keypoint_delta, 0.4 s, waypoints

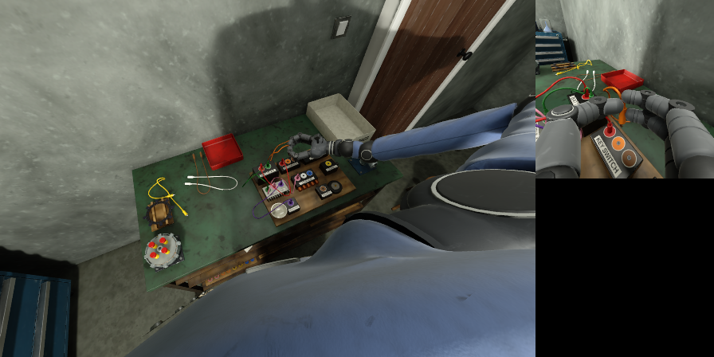R 96 751 644, -92 26 27, 28 -3 96, 0, tips 0 -13 159, 15 4 161, -15 12 161. Base. Head -24 58. Camera 1742, 0 85 53, 100 0 0

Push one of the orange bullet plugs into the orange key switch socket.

R499561496500499501500499501t500504498i500497498m500496498 B500500500
